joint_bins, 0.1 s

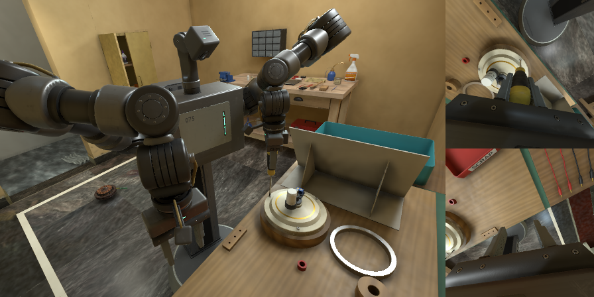R joints 133 34 -122 110 -72 31 -19, 490 -271 248, 0 0 -100, 0 -100 0, 56. L joints 134 17 -107 135 -58 27 -100, 352 117 230, 0 1 -100, -77 64 0, 29. Torso joints 689. Base. Camera 787 -345 634, -75 46 -48, 56 83 -7

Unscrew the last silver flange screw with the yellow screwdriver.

128 128 128 128 128 128 128 130 129 128 128 130 129 126 174 0 128 128 128 128
